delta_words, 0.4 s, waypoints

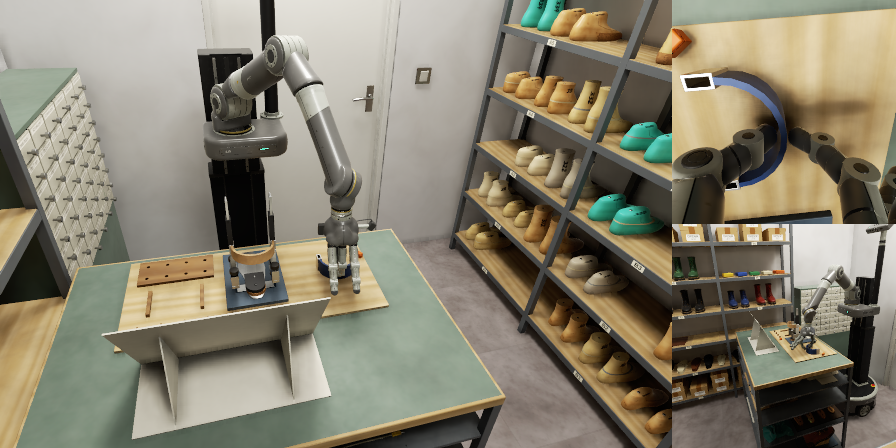R 41 804 998, 1 100 -5, 14 -5 -99, 11, tips 0 -19 176, 30 124 157, 0 15 178, -30 119 162. Base. Camera 858, 2 55 84, 100 -4 0

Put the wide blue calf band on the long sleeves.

R right 0 close 11t500506498i500499501m500492497r500506494 B500500500
